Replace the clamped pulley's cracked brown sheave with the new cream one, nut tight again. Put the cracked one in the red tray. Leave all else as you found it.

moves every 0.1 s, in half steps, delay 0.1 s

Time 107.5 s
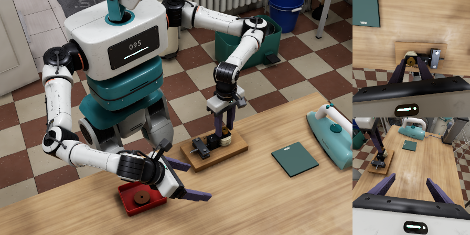C545 R507760437562571533546500411110e408736458 L533787512500600500435500424041e563729580

L500500500500390500500
L500500500501390498500
L500500500501390498500
L500500500500398500500e500498500
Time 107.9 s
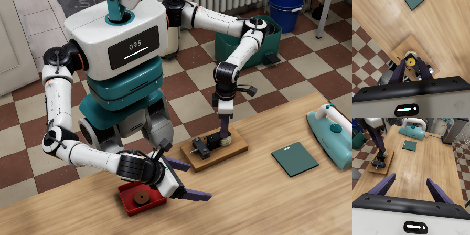C545 R507760437562571533546500411110e408736458 L533787512500600500513500401041e563730579

L500500500500438500500
L500500500500478500500
L500500500
L500500500500500500460
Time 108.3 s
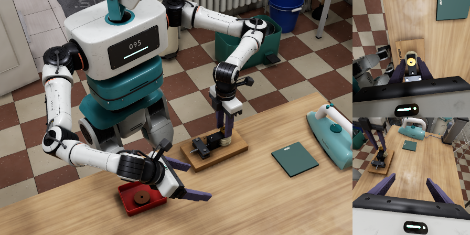C545 R507760437562571533546500411110e408736458 L533787512500600500550500413041e563729580

hold
hold
hold
hold
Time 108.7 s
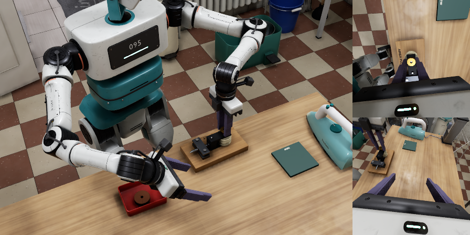C545 R507760437562571533546500411110e408736458 L533787511500600500550500413027e563729580

L500500500
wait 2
L500500500500548500500
L500500500500594500500
L500500500500608500500
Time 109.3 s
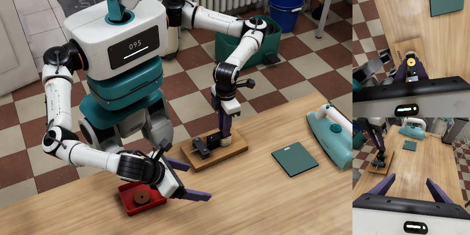C545 R507760437562571533546500411110e408736458 L533787511500600500517500401027e563729580

L500500500500608500500
L500500500500610500500
L500500500500610500500
L500500500500610500500
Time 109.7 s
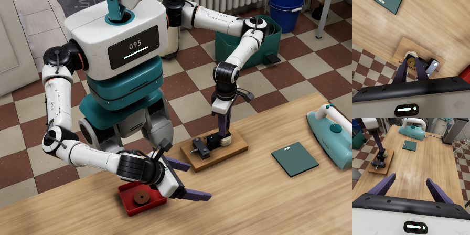C545 R507760437562571533546500411110e408736458 L533787512500600500439500421027e563729580

L500500500500610500500
L500500500500610500500
L499500497500610500500
L498500499500610500500
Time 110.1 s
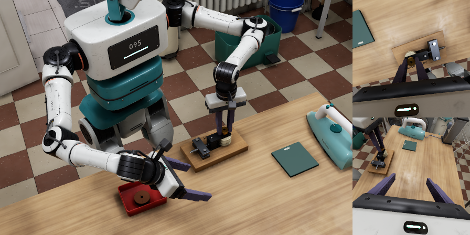C545 R507760437562571533546500411110e408736458 L533787512500600500400500493027e563728580

L498500499500610500500
L498500499500610500500
L498500499500610500500e499492497
L498500499500610500500
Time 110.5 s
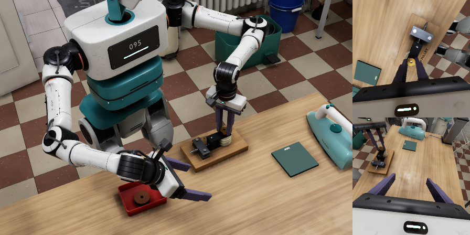C545 R507760437562571533546500411110e408736458 L533787512500600500421500561027e563728580

L498500499500610500500
L498500499500610500500
L498500499500610500500
L498500499500610500500
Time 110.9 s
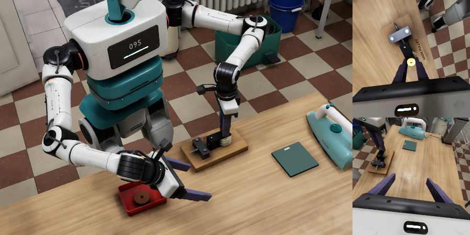C545 R507760437562571533546500411110e408736458 L533787512500600500503500600027e563727580

L498500499500610500500
L498500499500610500500
L497500501500610500500
L497500501500610500500
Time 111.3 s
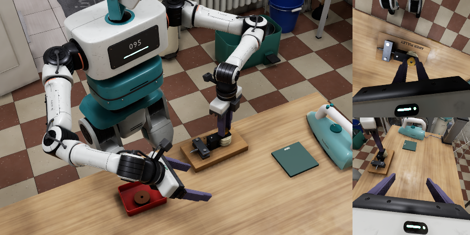C545 R507760437562571533546500411110e408736458 L533788511500600500569500573027e563727580

L497500501500612500500
L497500501500612500500
L499500502500602500514
L499500502500564500500
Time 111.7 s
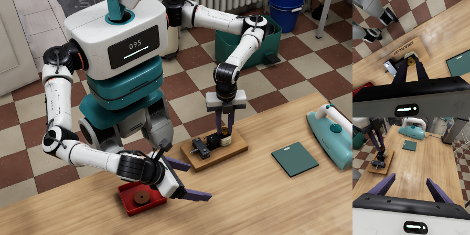C545 R507760437562571533546500411110e408736458 L533788511500600500599500489027e563726580

hold
hold
hold
hold
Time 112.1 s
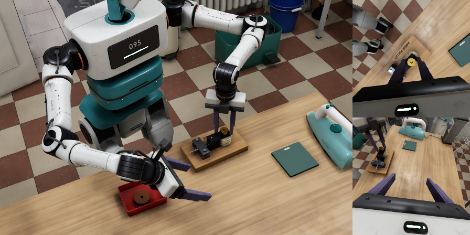C545 R507760437562571533546500411110e408736458 L533788512500600500598500479041e563726580

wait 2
L501500498500454500500e499494497
L501500498500408500500
L500500500500392500500
L500500500500390500500
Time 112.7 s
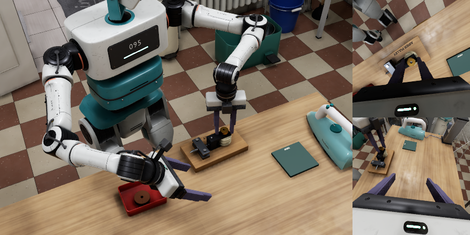C545 R507760437562571533546500411110e408736458 L533788511500600500597500524041e563726580

L500498500500390500500
L500500500500390500500
L500500500500390500500
L500500500500390500500
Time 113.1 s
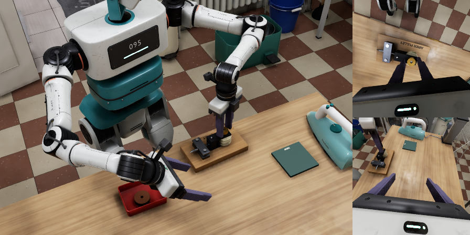C545 R507760437562571533546500411110e408736458 L533788511500600500547500588041e563727580

L500500500500390500500e500498500
L500500500500390500500
L500500500500390500500
L499500502500390500500
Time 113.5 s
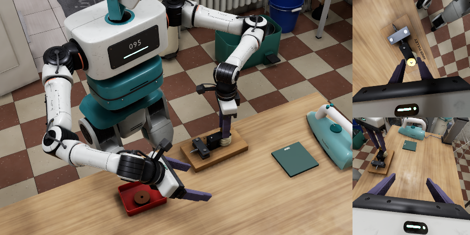C545 R507760437562571533546500411110e408736458 L533787511500600500476500597041e563727580

L500500500498392499500
L500500500498392499500
L500500500500390500500
L500500500500390500500e499496497
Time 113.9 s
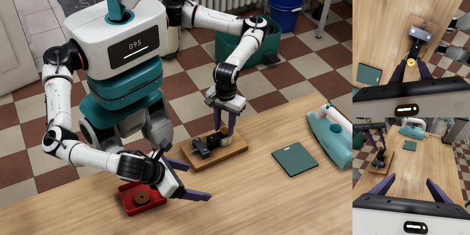C545 R507760437562571533546500411110e408736458 L533787512500600500408500539041e563728580

L500500500500390500500
L500498500500390500500
L500498500500390500500
L498500499500390500500
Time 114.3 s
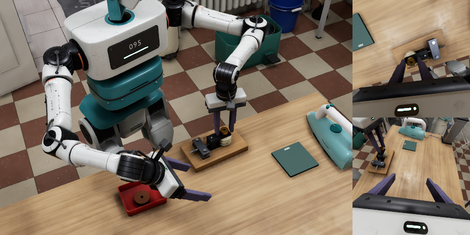C545 R507760437562571533546500411110e408736458 L533787512500600500410500457041e563728580

L500500500500390500500
L500500500500390500500
L500500500500390500500
L500500500500390500500
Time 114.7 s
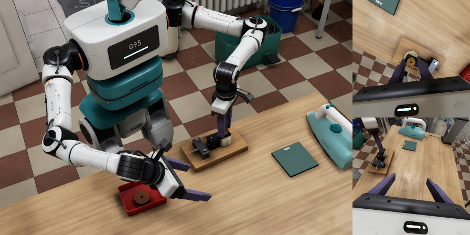C545 R507760437562571533546500411110e408736458 L533787511500600500472500404041e563729580

L500500500500390500500
L500500500500398500500e499496497
L500500500500438500500
L500500500500478500500
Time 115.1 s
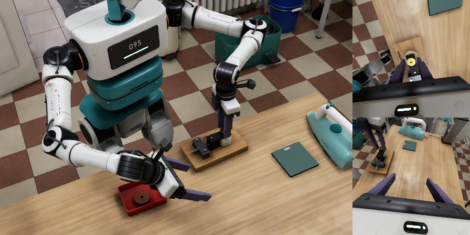C545 R507760437562571533546500411110e408736458 L533787511500600500546500411041e563729580

hold
L500500500500500500460
hold
hold
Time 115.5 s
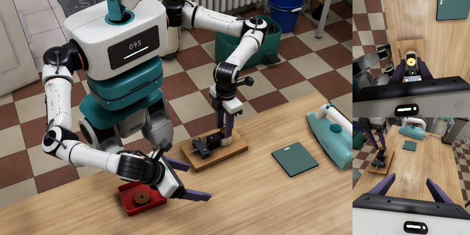C545 R507760437562571533546500411110e408736458 L533787511500600500550500413041e563729580

hold
hold
hold
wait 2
L500500500500544500500
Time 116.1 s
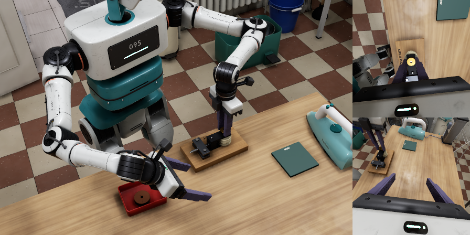C545 R507760437562571533546500411110e408736458 L533787511500600500550500413027e563729580

L500500500501588498500
L500500500501602498500
L500500500500602500500
L500502500500602500500
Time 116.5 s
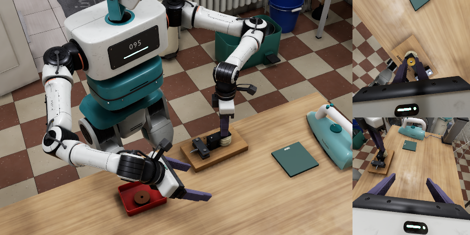C545 R507760437562571533546500411110e408736458 L533787512500600500481500402027e563729580

L501502498500602500500
L501502498500602500500
L501502498500602500500
L501502498500602500500
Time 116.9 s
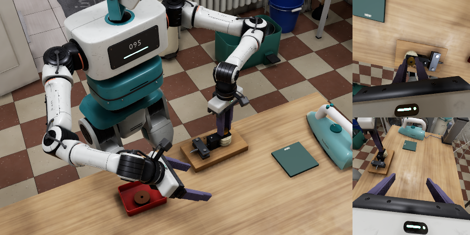C545 R507760437563571533546500411110e408736458 L533787512500600500423500436027e563728580

L501502498500602500500
L499502497500602500500
L499502497500602500500
L499502497500604500500
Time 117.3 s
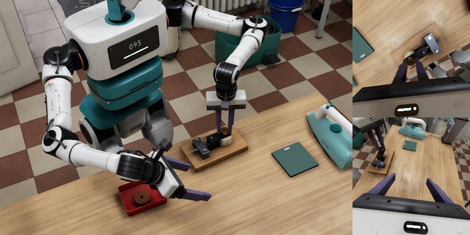C545 R507760437562571533546500411110e408736458 L533787512500600500400500508027e563728580

L499502497500604500500
L499502497500602500500
L498502499500602500500e499492497
L498502499500602500500
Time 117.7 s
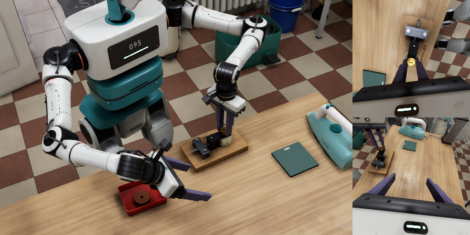C545 R507760437562571533546500411110e408736458 L533787512500600500435500576027e563728580

L497502498500596500500
L497502498500560500500
hold
L498502499500504500500
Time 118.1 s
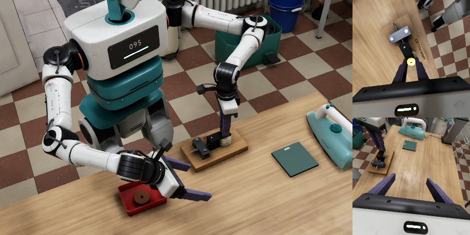C545 R507760437562571533546500411110e408736458 L533787512500600500485500599027e563727580

hold
hold
L498502499500526500500
L498502499500552500500
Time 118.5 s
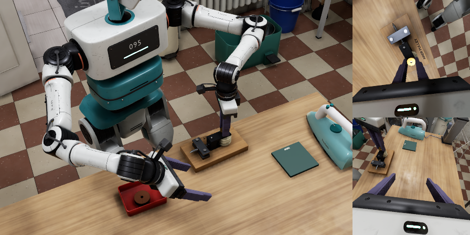C545 R507760437562571533546500411110e408736458 L533787512500600500494500600027e563727580

L497502501500562500500
L497502501500562500500
L497502501500564500500
L497502501500562500500
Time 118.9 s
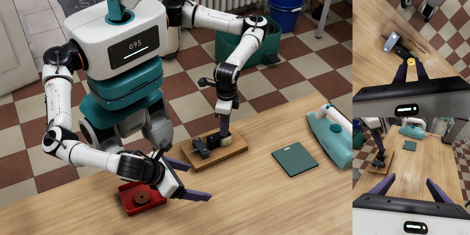C545 R507760437562571533546500411110e408736458 L533787511500600500539500592027e564726580

L500500500500486500500
hold
hold
hold
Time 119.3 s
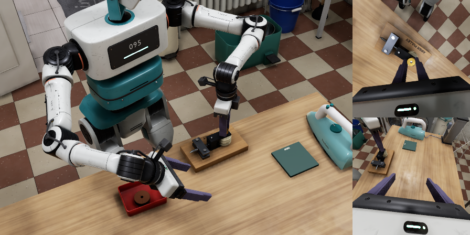C545 R507760437563571533546500411110e408736458 L533787512500600500533500594027e563727580

hold
L500500500500516500500
L500500500500528500500
L500500500500522500500
hold
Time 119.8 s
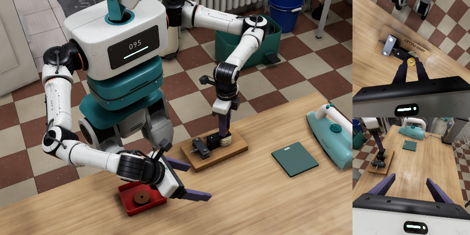C545 R507760437562571533546500411110e408736458 L533787511500600500543500590027e563727580

L500500500
hold
L500500500500504500523
hold
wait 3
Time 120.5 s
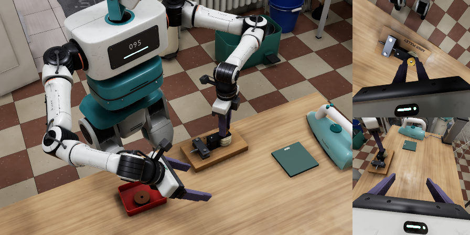C545 R507760437562571533546500411110e408736458 L533787511500600500545500589044e564727580

hold
L500496500
L500474500
L502450501498500499500
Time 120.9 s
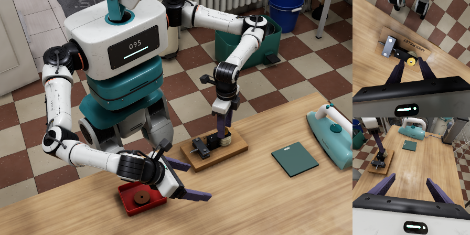C545 R507760437562571533546500411110e408736458 L533785512500600500546500589050e564726580

L509436501490496497500
L518436501481490496540
L522448501475486495540
L525462501472484493540
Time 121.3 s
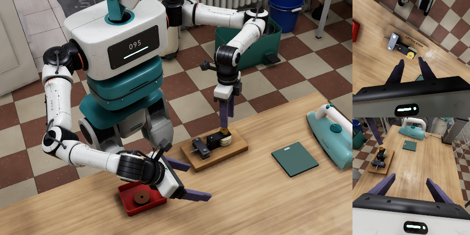C545 R507760437563571533546500411110e408736458 L536772512504599487540510591050e566721586

L527468502471482494540
L527472502471482494539
L527474502472484493500
L527472502472484493500
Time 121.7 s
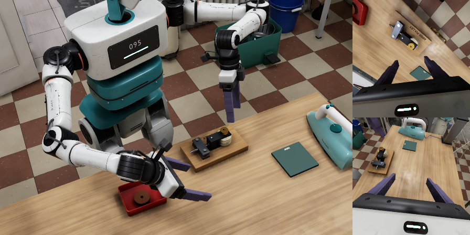C545 R507760437563571533546500411110e408736458 L542766512511594469530527592090e568720596

L527470502471484494500
L526472504472484493500
L521478503478486494500
L515484502483490497500
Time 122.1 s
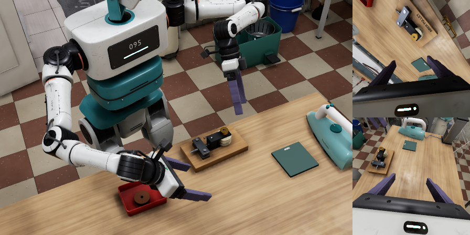C545 R507760437563571533546500411110e408736458 L548759513522584450520546587110e568721610

L509492501
L504498500498500499500
hold
hold
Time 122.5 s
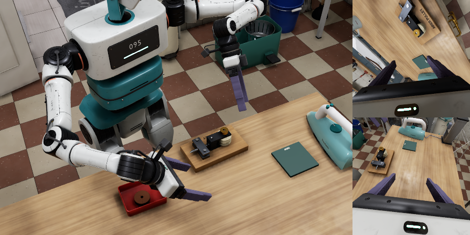C545 R507760437562571533546500411110e408736458 L549758513524582447519549585110e568721612

hold
hold
hold
hold
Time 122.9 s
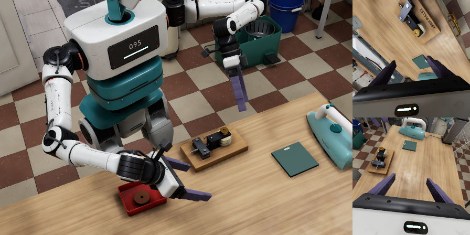C545 R507760437562571533546500411110e408736458 L549758513524582448519549585110e568721612

hold
hold
hold
hold
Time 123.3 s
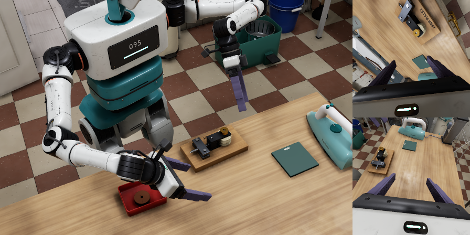C545 R507760437562571533546500411110e408736458 L549758513524582448519549585110e568721612

done
